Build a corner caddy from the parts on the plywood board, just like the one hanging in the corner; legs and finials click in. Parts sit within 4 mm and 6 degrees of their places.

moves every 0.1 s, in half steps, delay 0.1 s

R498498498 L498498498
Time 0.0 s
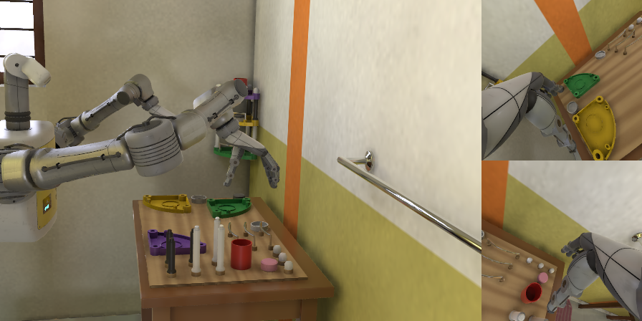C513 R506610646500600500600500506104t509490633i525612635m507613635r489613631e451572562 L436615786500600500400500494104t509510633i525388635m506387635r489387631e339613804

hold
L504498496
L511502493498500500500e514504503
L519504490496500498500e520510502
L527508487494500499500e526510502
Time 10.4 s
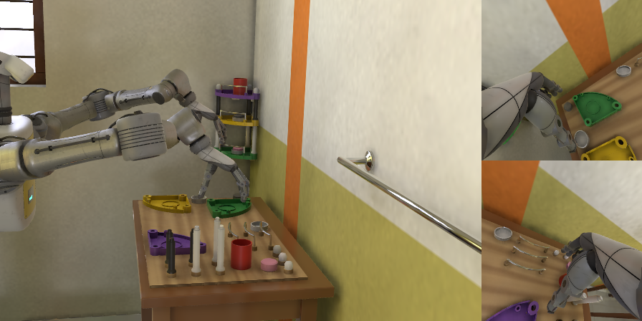C513 R487628673500600500599500490104t509490633i525612635m506613635r489613631e441571587 L469610782500600500402500480104t509510633i525388635m506387635r489387631e367585815

R500498498500500500500
hold
hold
R498498498 Lr500509501
Lr499540495
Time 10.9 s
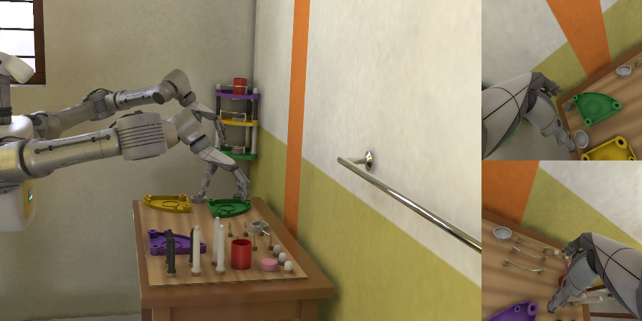C513 R487628673500600500599500490104t509490633i525612635m506613635r489613631e441570587 L469610782500600499402500480104t509510633i525388635m506387635r489387631e367585815

Li501500500r500565467
Lr500553446
Lr502524453
Lr501504477
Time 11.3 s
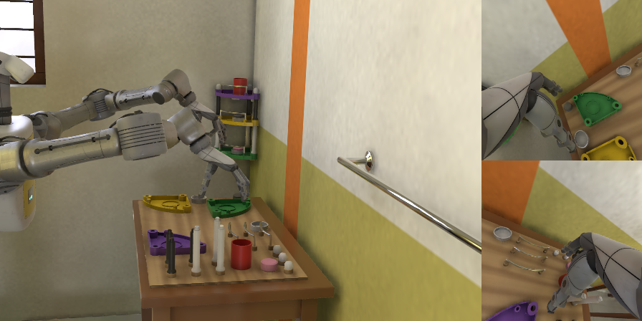C513 R487628673500600500599500490104t509490633i525612635m506613635r489613631e441570587 L469610782500600499402500480104t509510633i526388635m506387635r488453598e367585815

Lr501501493
Lr500500495
hold
Rr500491501
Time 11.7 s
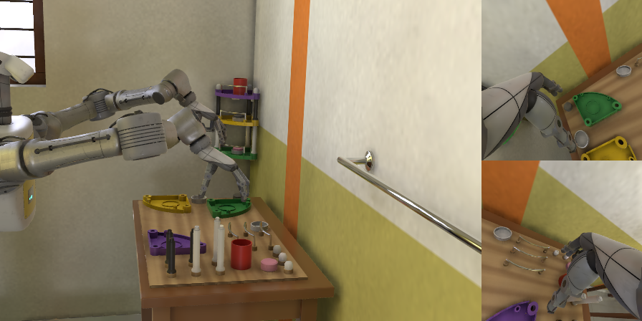C513 R487628673500600500599500490104t509490633i525612635m506613635r489613631e441570587 L469610782500600499402500480104t509510633i526388635m506387635r489457573e367585815

Rr499460495
Ri501500500r500435467
Rr500447446
Rr502476453
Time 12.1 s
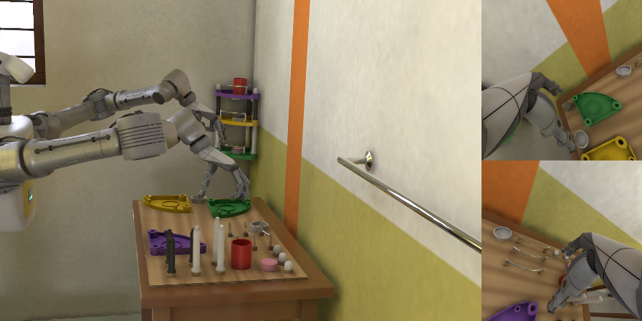C513 R487628673500600500599500490104t509490633i525612635m506613635r487567622e441570587 L469610782500600499402500480104t509510633i526388635m506387635r489457571e367585815

Rr501496477
Rr501499493
Rr500500495
R496496496t501505501i500496501m500496500 L504496498t501495501i500504501m500503500
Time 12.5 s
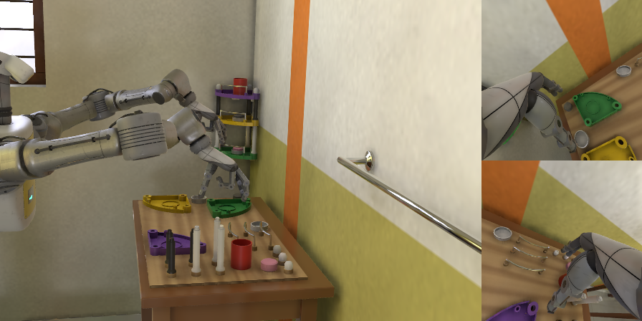C513 R487628673500600500599500490104t509490633i526612635m506613635r489543575e441570587 L469610782500600499402500480104t509510633i526388635m506387635r489457571e367585815

R492492497500502500500t501509501i500492501m500493500 L512492501500496500500t501491501i500508501m500507500
R481498494500504500500t502511500i500490500m500491500 L533502505500492500500t502489500i500510500m500510500
R469512493500508500500t502510500i500491499m500490500 L557520511500484500500t502490500i500510500m500511500
R461530490500514500500t502509500i500491499m500489500 L580544515500474500500t502491500i500509500m500510500
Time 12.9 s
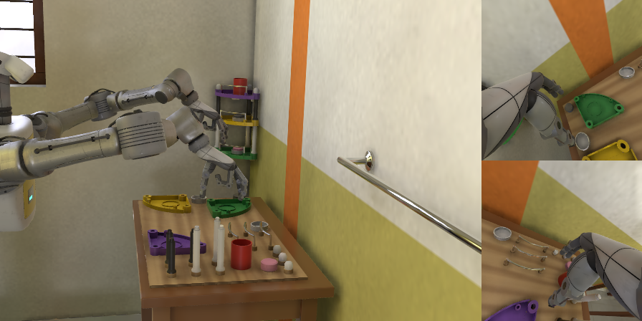C513 R486627672500600500599500488089t510499634i526603636m506606635r489543571e441570587 L473610783500600499402500478089t510501634i526397636m506395635r489457571e370586813

R455544488500520500500t502509500i500491500m500489500 L596562519502464500500t502491500i500510500m500510500
R455554488500524500500t502510500i500490500m500490500 L600576521502458498500t502490500i500510500m500510500
R459562492500528502500t502511500i500489500m500490500 L596586519502454498500t502489500i500510499m500511500
R469566493500526502500t501503500i500495500m500495500 L582598516504454498500t500498500i500500499m500501500e580548434
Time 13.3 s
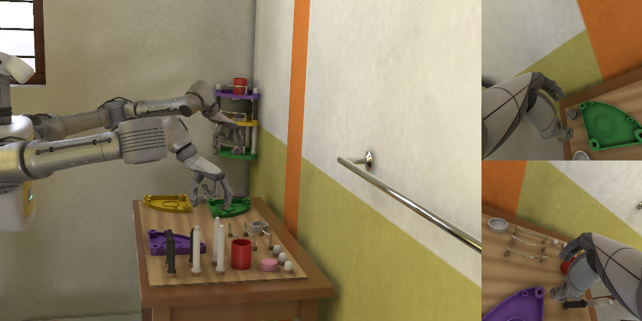C513 R477636670501600500597499476064t512511634i526591635m506592635r489543571e442574588 L491622788499600498410498456064t512489634i526409636m506408635r489457571e386593805

R480572496500524500500t500503500i500495500m500495500 L565612512504456498500t501488499i499505500m500506499r500499498e570556435
R487566495500520500500t500499500i500499500m500499500 L543612508504462498500t500501500i500503500m500503500r501500500e547556447
R492558497500512500500t500508499i500496500m500496499r500500499 L522606504504472498500t500499500i500505500m500505500r500500501
R496546498500506500500t500501500i500499500m500499500r500501500 L508584501504482498500t500491499i500505500m500505500r500501500
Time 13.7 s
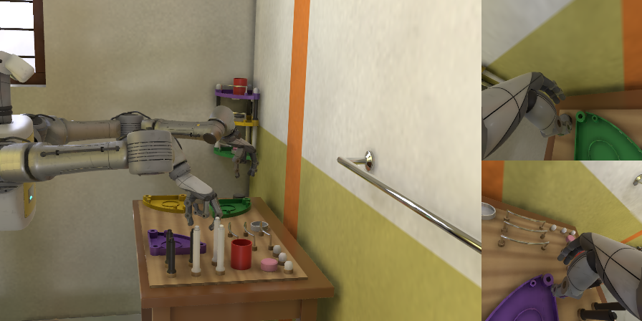C513 R473650670500600500591500459052t513516634i526584635m506585635r489543571e445581592 L506643791499600499427498431047t514479634i525416635m506416635r489456570e400603793

R498528500t500503500i500498500m500498500 L500554500t500499500i500501500m500501500r500500501
R498516498t500499500i500501500r500500501 L498530498
R498504498500500500500 L498512498
R498500498t500499500
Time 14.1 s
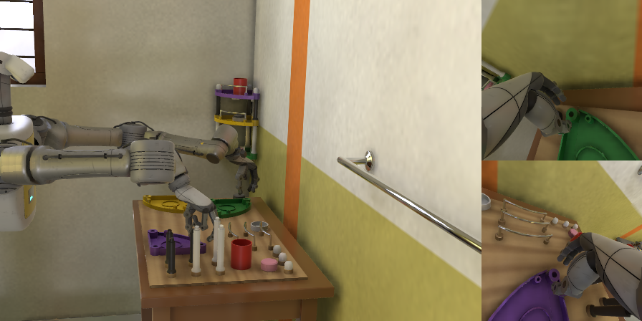C513 R472657669500600500590500456046t514520634i526582635m506583635r489544571e446587593 L507657791500600500433500426045t514479634i525418635m506418635r489457572e401610790

hold
hold
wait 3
R498496498
hold
